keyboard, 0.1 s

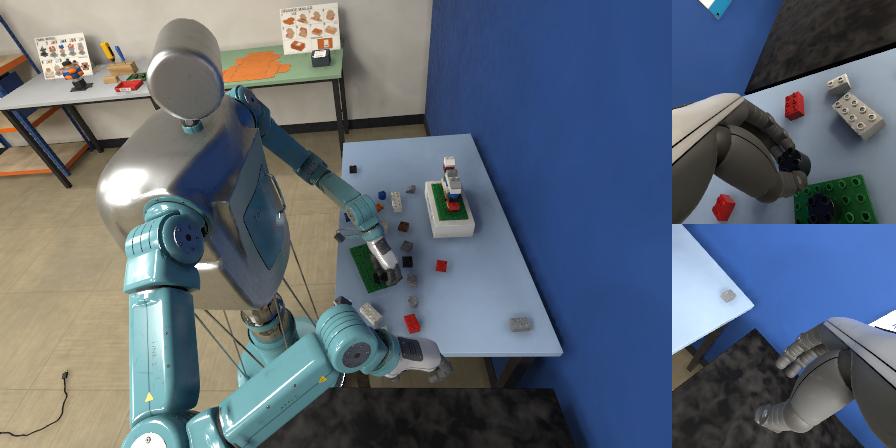R 66 637 250, 0 100 0, 100 0 9, 48, tips 15 15 125, 21 78 125, 4 78 125. L 50 853 619, 0 100 0, -63 0 78, 24, tips 15 -27 124, 21 -66 125, 4 -65 125. Base. Camera 926, -8 70 71, 99 11 0

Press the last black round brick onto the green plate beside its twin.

L> a4 w9 q7 x15
